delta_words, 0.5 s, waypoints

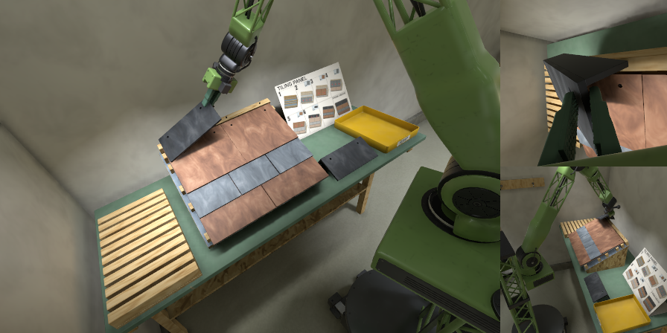R -227 393 824, -66 75 -3, 58 54 61, 16. Camera 712, -10 65 75, 99 15 0

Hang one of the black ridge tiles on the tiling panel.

R right 4 down 19 away 7 tipright 1 close 16
